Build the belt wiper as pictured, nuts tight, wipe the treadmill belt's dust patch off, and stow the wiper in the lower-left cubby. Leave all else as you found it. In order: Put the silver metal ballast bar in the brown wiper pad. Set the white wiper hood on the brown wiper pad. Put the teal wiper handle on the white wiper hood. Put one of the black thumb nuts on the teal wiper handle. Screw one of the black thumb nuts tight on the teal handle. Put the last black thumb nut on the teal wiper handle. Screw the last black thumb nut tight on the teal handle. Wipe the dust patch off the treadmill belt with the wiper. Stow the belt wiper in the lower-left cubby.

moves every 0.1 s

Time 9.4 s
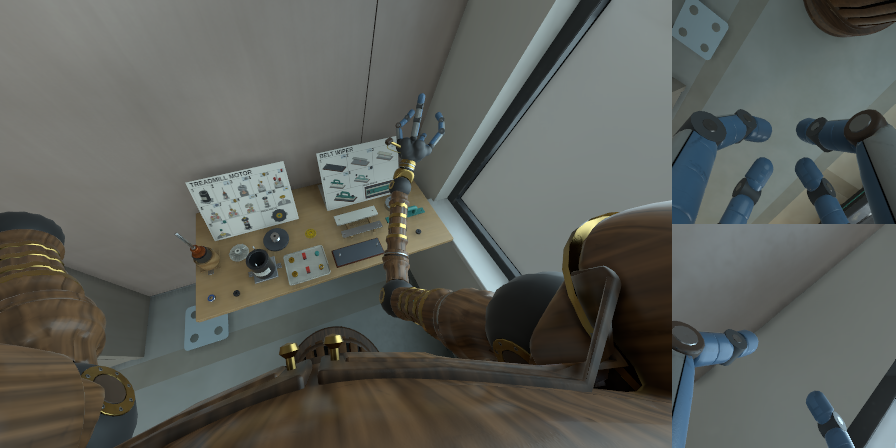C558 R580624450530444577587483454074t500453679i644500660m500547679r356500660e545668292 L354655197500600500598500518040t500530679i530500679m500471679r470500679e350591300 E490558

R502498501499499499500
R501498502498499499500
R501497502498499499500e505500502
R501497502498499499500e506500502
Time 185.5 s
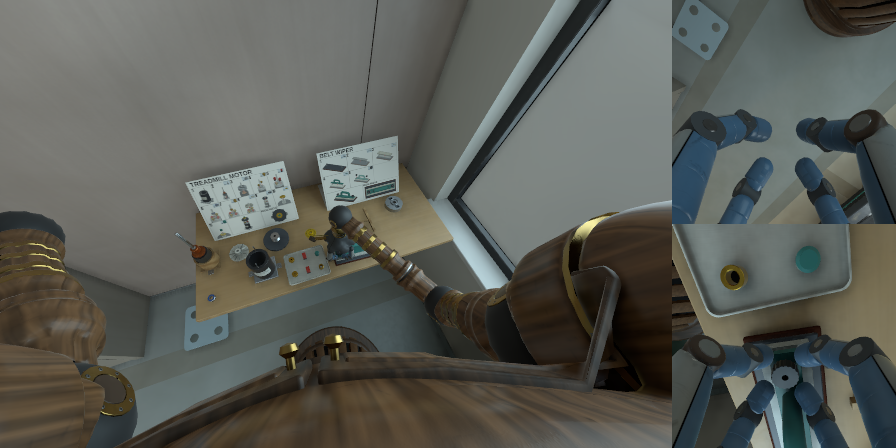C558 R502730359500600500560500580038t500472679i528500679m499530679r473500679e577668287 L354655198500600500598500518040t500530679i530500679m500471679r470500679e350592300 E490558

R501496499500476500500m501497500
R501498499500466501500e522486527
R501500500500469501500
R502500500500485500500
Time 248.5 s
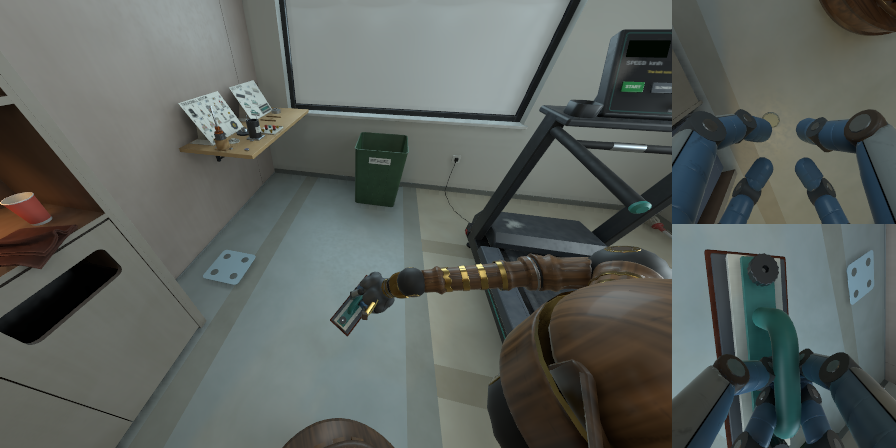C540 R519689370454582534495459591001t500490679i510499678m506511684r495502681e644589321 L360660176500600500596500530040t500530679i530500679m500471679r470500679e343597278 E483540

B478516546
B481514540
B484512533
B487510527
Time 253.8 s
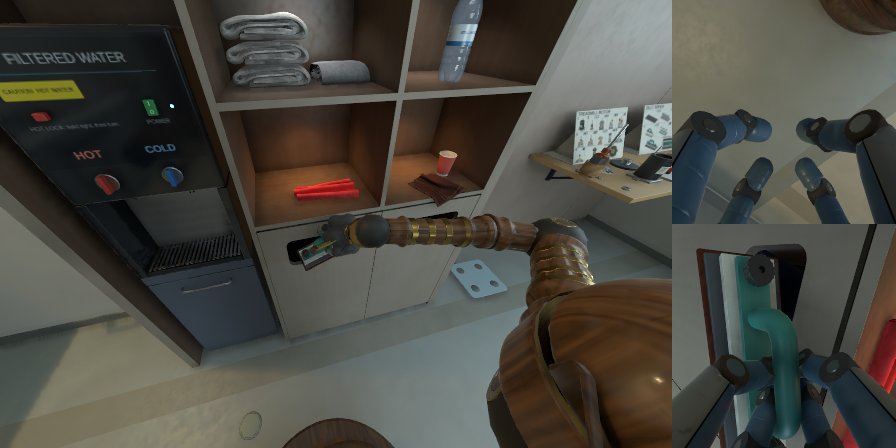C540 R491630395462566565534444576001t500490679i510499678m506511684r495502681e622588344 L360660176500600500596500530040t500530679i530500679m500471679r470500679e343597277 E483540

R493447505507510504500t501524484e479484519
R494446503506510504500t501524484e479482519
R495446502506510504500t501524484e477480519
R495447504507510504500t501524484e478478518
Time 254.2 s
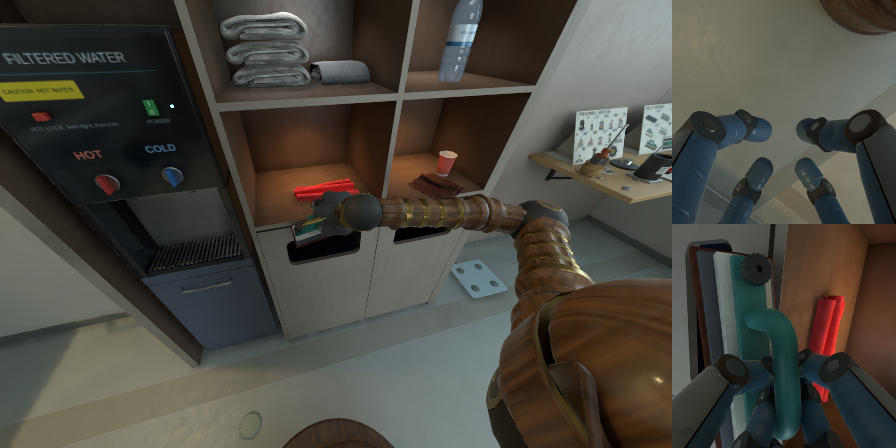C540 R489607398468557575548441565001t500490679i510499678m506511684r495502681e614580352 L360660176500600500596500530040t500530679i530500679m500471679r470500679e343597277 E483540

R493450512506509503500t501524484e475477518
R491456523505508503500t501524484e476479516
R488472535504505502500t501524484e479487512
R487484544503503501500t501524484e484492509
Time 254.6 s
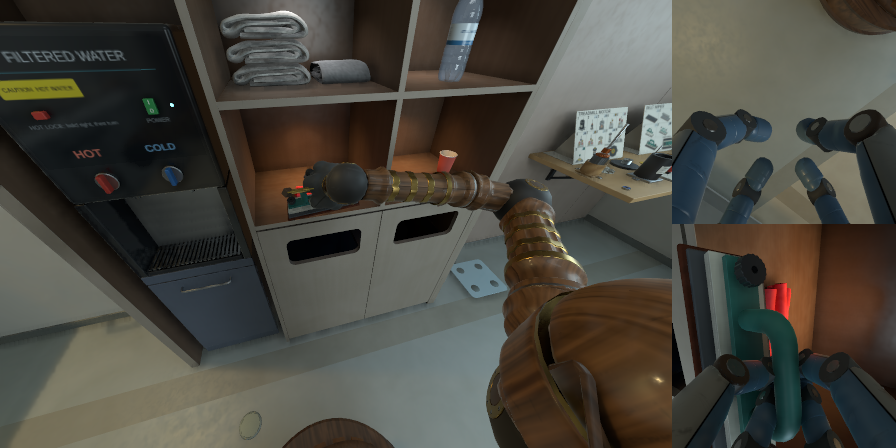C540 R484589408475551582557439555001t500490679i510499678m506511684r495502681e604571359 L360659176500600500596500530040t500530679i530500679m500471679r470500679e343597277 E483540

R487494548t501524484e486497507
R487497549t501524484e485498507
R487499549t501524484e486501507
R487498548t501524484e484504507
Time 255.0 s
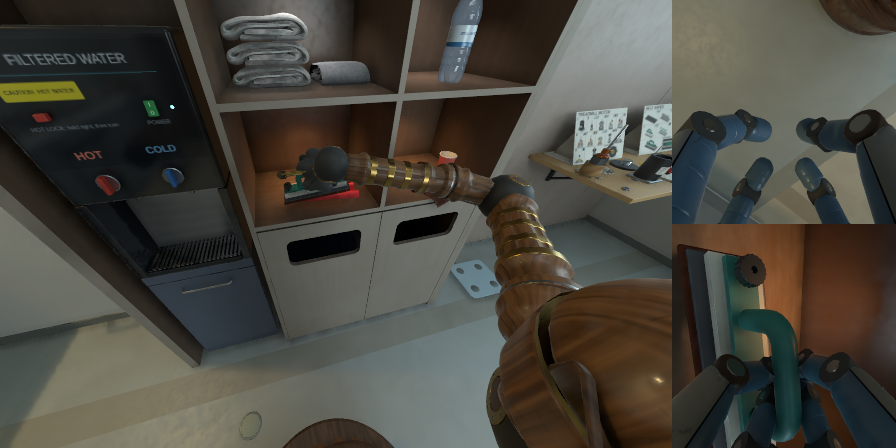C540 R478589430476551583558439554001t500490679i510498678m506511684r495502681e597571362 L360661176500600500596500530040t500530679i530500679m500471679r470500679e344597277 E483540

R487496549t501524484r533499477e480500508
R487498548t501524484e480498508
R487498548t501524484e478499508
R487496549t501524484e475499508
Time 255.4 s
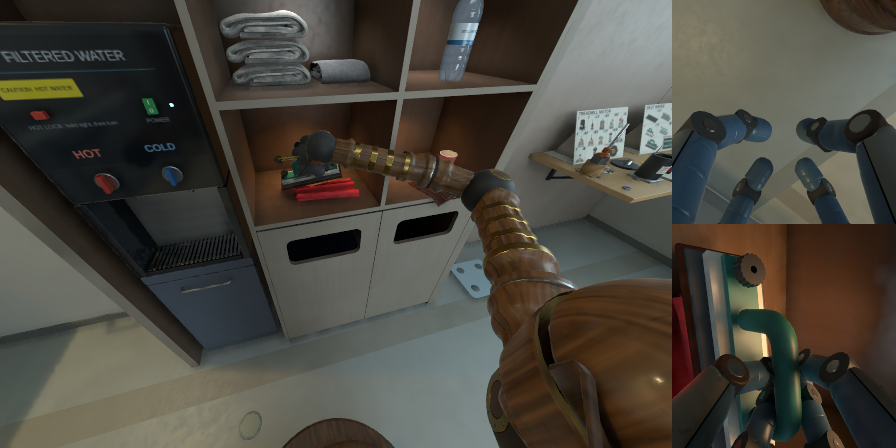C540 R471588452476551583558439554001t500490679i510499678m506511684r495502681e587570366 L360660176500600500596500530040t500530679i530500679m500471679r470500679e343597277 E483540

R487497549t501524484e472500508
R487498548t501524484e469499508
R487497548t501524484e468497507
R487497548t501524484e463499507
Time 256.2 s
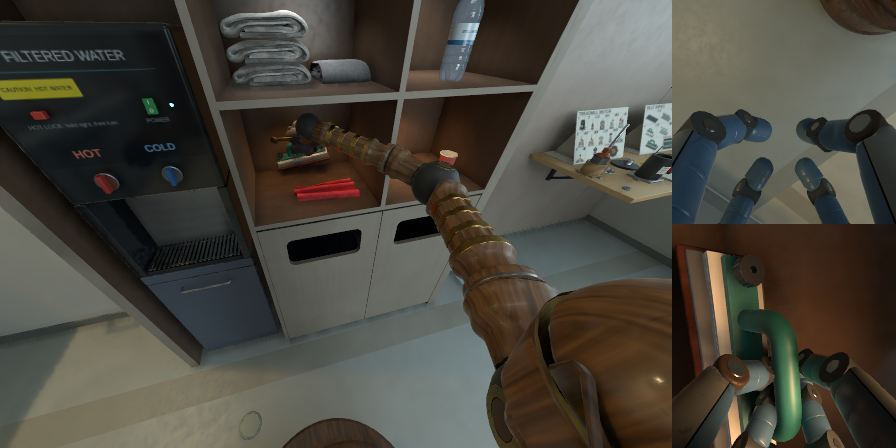C540 R459591493476551583558439554001t500490679i510498678m507511684r495502681e558568371 L360660176500600500596500530040t500530679i530500679m500471679r470500679e344597276 E483540

R500521506t501524484
R502523501t501524484
R503521499t501524484
R502518499t501524484
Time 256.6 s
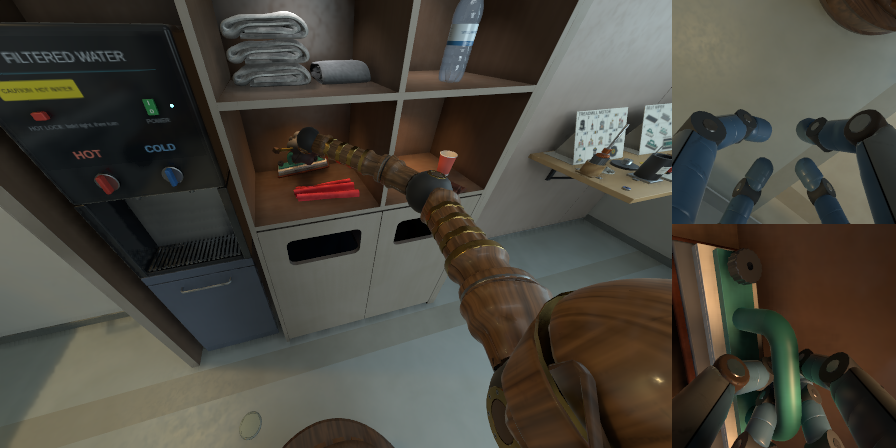C540 R459601496476550583558439554001t500490679i510499678m506511684r495502681e557574371 L360660176500600500596500530040t500530679i530500679m500471679r470500679e343597276 E483540

R501516498t501524484e497509499
R501513498t500523485i471501479r535498475e496505500
R501508499i471502480
hold
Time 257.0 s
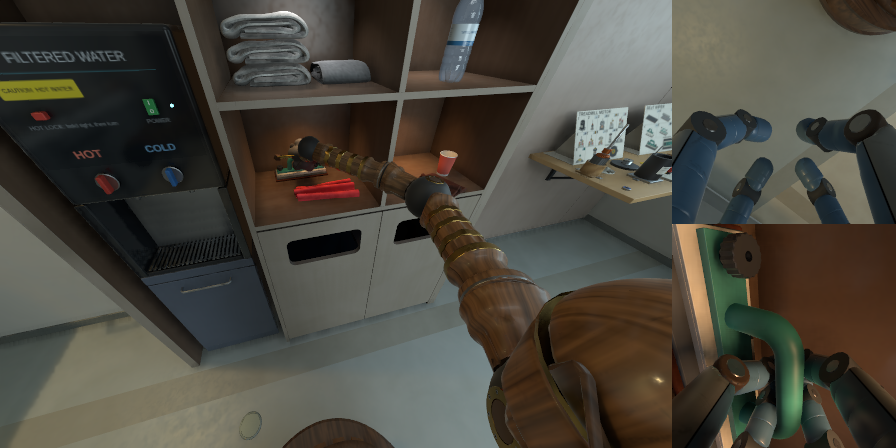C540 R458608496476550583558439554001t500490679i510499678m506511684r495502681e557577370 L360660176500600500596500530040t500530679i530500679m500471679r470500679e344597276 E483540

Rr535498476
hold
R502499498
R502502498
R502504499t500517489i479502486m493467480r527498483
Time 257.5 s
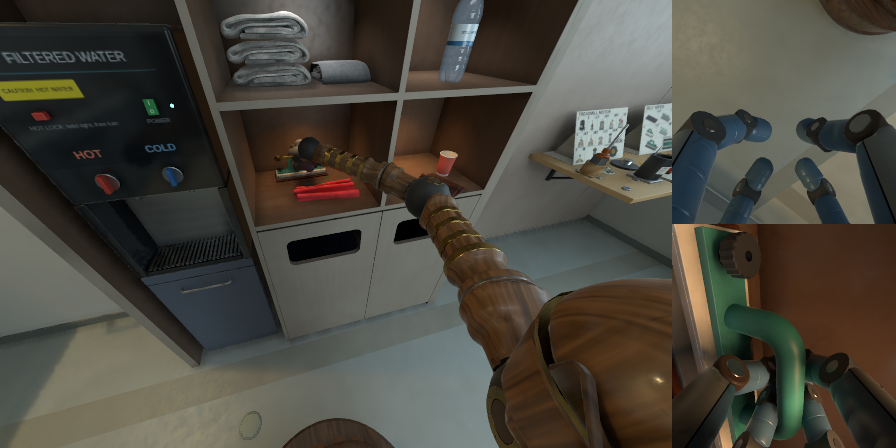C540 R458608496476550583558439554001t500490679i510499678m507511684r495502681e557577371 L360660176500600500596500530040t500530679i530500679m500471679r470500679e344597277 E483540

R501504499t500511493i488502492m493476487r517499490
Rt500504497i497502498m492487494r506499496
Rt500503497i498503498m492488494r505499497
Rr505500497
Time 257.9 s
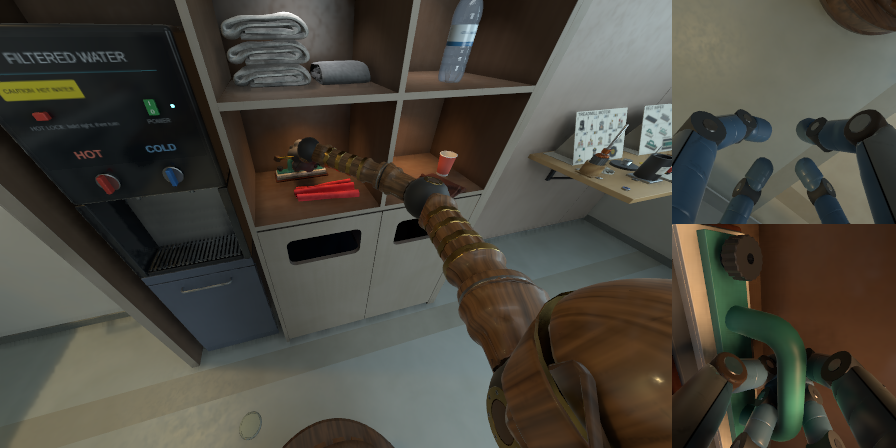C540 R458608496476550583558439554005t500488679i512499678m506513684r494503681e556578371 L360660176500600500596500530040t500530679i530500679m500471679r470500679e344597277 E483540

R503503499t500503497m495487494
R503500499t500497499i504503500m495496497r497500500
R503497499t500487499i516502501m495510497r481500500
R503497499t500477500i522502501m495516495r471500498
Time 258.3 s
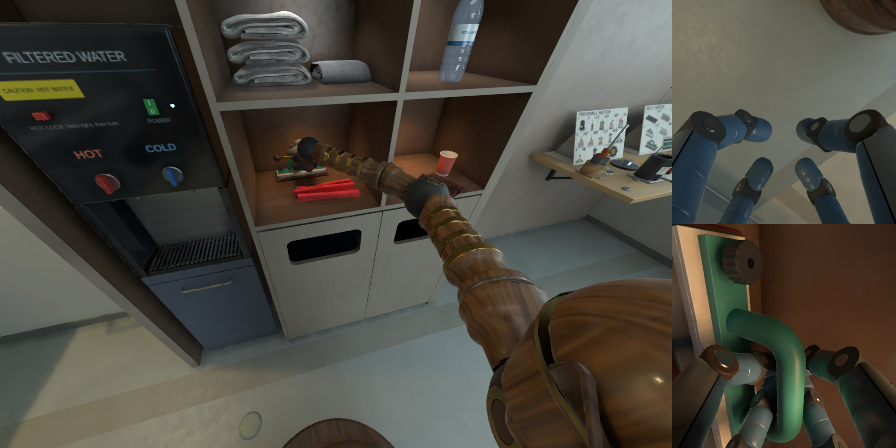C540 R458608496476550583558439554015t500480678i520501678m503515682r489501680e556577371 L360660176500600500596500530040t500530679i530500679m500471679r470500679e344597277 E483540

Ri521501501m495523497r472501500
R503499500m497519499r473500499
Rt500494501i506500501m498511500r479502499
Rr482501500
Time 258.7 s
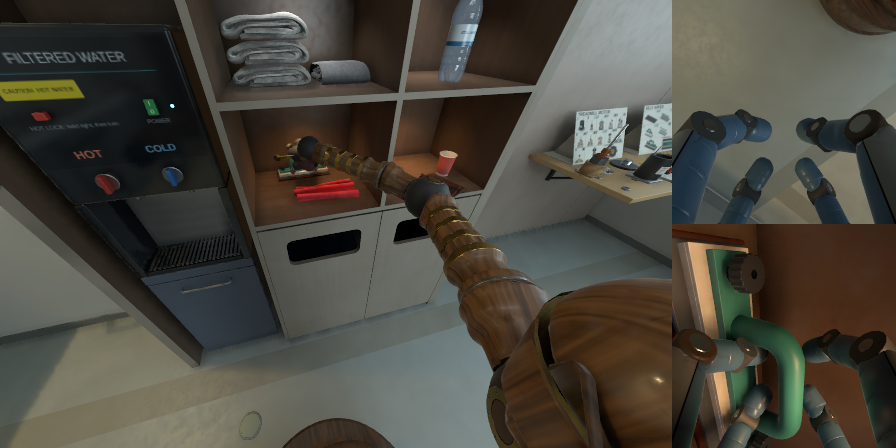C540 R458607496476550583558438554050t500466678i536501679m499535679r469500675e557577371 L360660176500600500596500530040t500530679i530500679m500471679r470500679e344597277 E483540

Rt500496501m500501500r483501502
Rt500499500i497500498m500496498r492501503
R502501499t500505498i490499496m501489496r501501502
R505496490t500510496i483499493m501482492r509500499
R508490481t500513495i481499492m501480491r515500495
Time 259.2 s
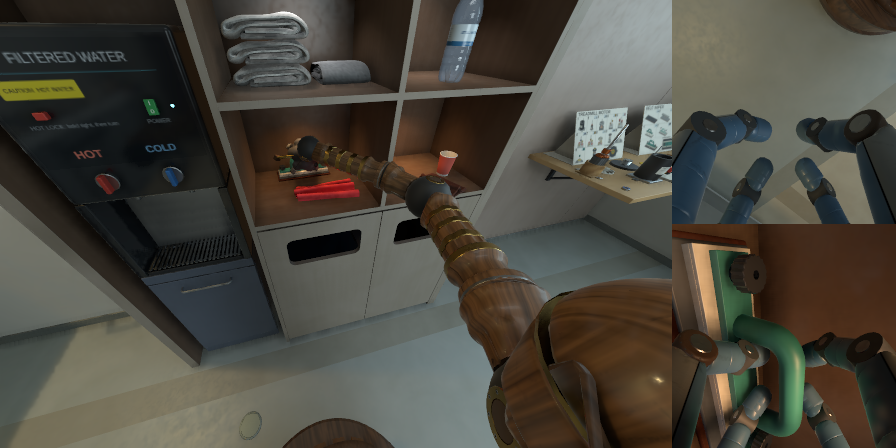C540 R459607494476550583558438554036t500470676i528500675m500526675r470500675e559577371 L360660176500600500596500530040t500530679i530500679m500471679r470500679e344597277 E483540

R508485476t500508497i488500495m500487495r512500496e519496499
R508484472t500490504i514500506m499516506r490500505e521494498
R509485468t500487505i522500509m499524509r486502507e523497497
R511488463t500489504i518500507m500521507r486503506e525499496
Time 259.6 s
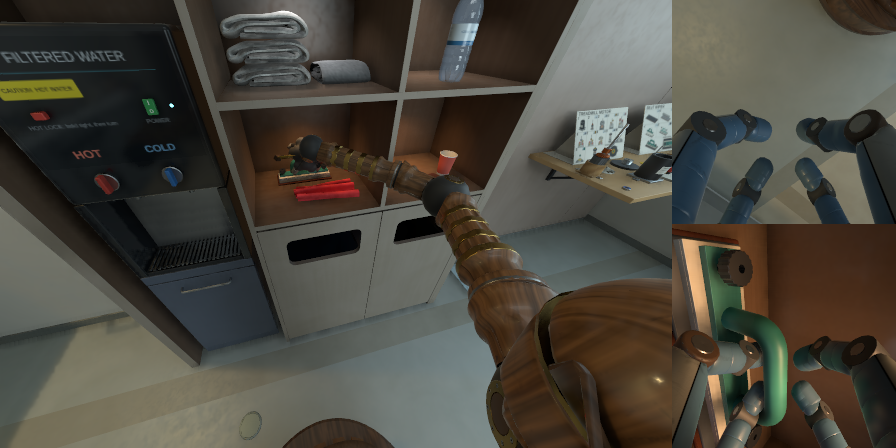C540 R463602482476550583558438554045t500465678i531500678m500530677r467497678e569576369 L360660176500600500596500530040t500530679i530500679m500471679r470500679e344597276 E483540

R513491457t500496502i505500502m500506502r492504503e527500495
R514494453m500498500r496505502e527503494
R514496450t500503499i498500499m500497499r498506500e527504493
R514496450t500506498r501504500e524503493
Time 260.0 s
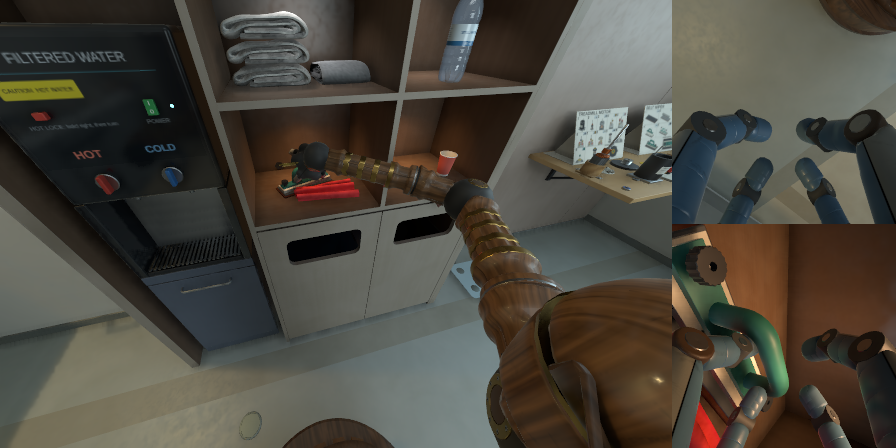C540 R468600462476549584558438553058t500458682i536500679m500536679r460501681e583577367 L360660176500600500596500530040t500530679i530500679m500471679r470500679e343597277 E483540

R514497450t500508497r504500498e524505492
R515498451t500507498r504498499e523504492
R515500451t500503499e521505492
R514500451e518503493
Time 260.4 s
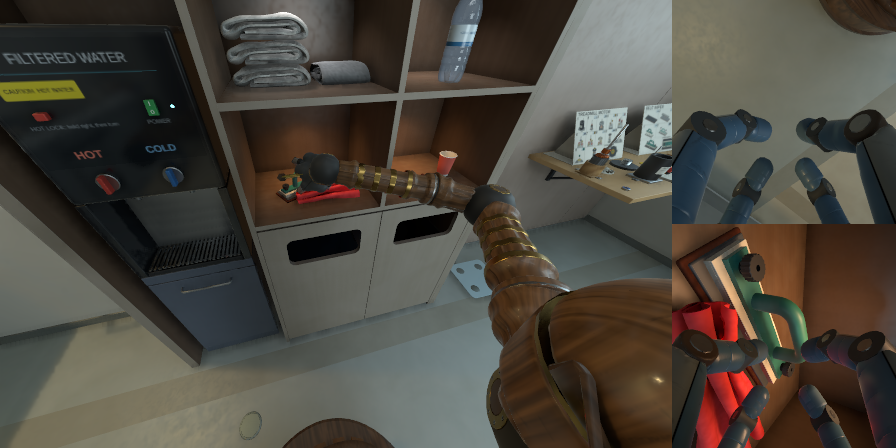C540 R474599441475549584558438553049t500466679i535500679m500535679r464501679e593579363 L360660176500600500596500530040t500530679i530500679m500471679r470500679e344597277 E483540

R514500451t500499500r501499499e517503493
R515500451e515503493
R515499451e513501494
R514500450e511502495
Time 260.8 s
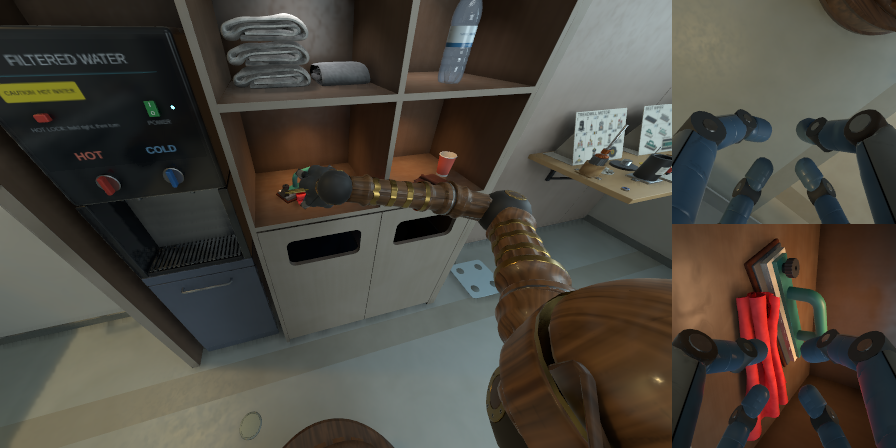C540 R480599422475549583558439554050t500465679i535500679m500535679r465500679e601581360 L360661176500600500596500530040t500530679i530500679m500471679r470500679e344597277 E483540

R514500450e509501496
R514499452e506500497
R512499459e504499499
R509499467e501501500
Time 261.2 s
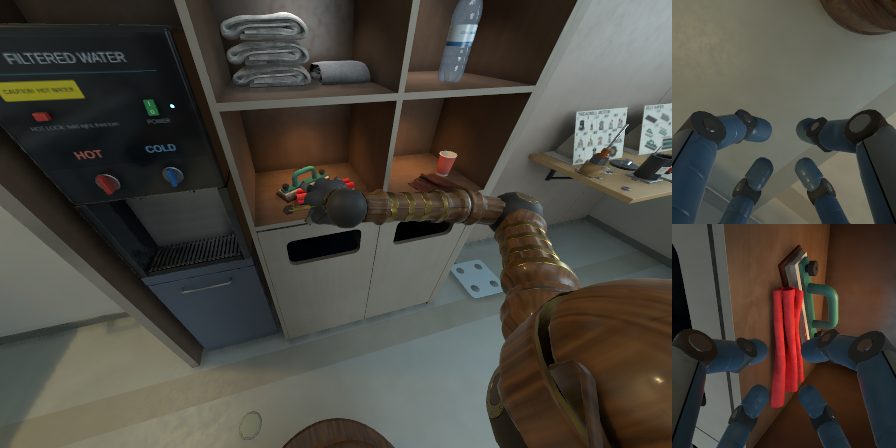C540 R486598399475549583558439554050t500465679i535500679m500535679r465500678e605580358 L360660176500600500596500530040t500530679i530500679m500471679r470500679e343597278 E483540

R506500481e499501500
hold
hold
hold
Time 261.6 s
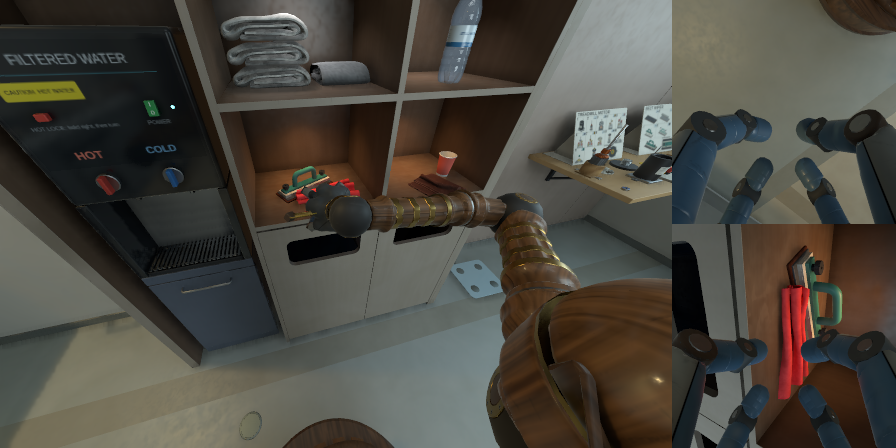C540 R487599394476550583558439554050t500465679i535500679m500535679r465500678e605581358 L360661176500600500596500530040t500530679i530500679m500471679r470500679e344597278 E483540

hold
hold
hold
hold
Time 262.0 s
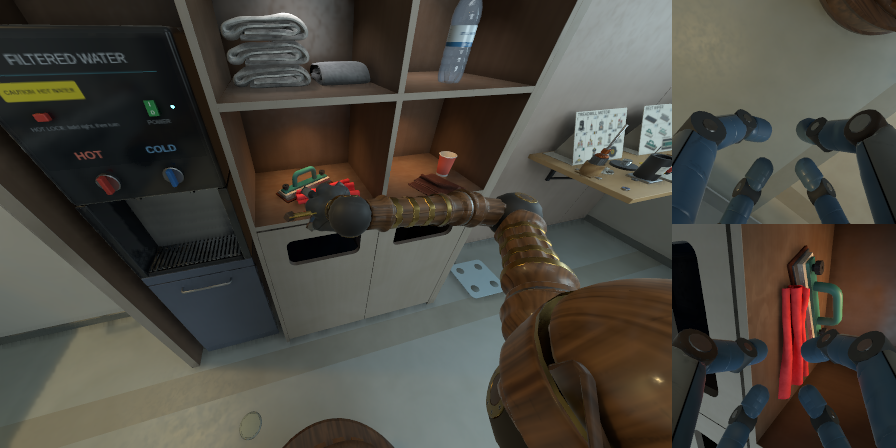C540 R487599394476550583558439554050t500465679i535500679m500535679r465500678e605581358 L360661176500600500596500530040t500530679i530500679m500471679r470500679e344597278 E483540

hold
hold
hold
hold
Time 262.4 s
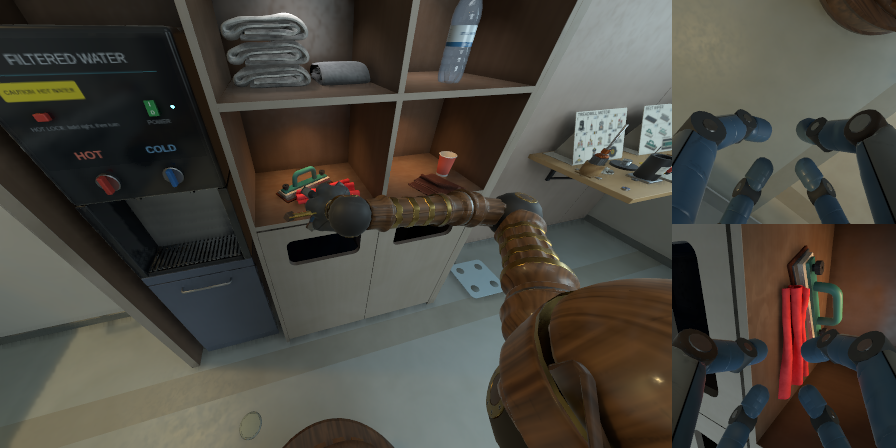C540 R487599394476550583558439554050t500465679i535500679m500535679r465500678e605581358 L360661176500600500596500530040t500530679i530500679m500471679r470500679e344597278 E483540

done
